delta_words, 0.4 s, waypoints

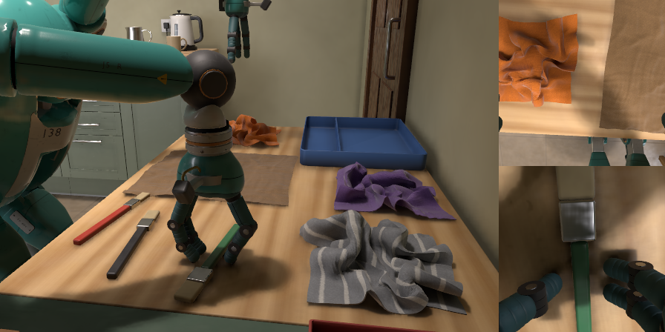R -52 301 518, 0 100 1, -95 0 31, 33, tips 0 -25 145, 12 25 147, -12 25 147. L -30 76 1081, 0 100 0, -16 0 -99, 126, tips 0 75 145, 12 -74 147, -12 -74 147. Base. Camera 318, 0 32 95, 100 1 0

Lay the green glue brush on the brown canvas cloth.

R close 12t500506500i500493500m500494500 B500500500
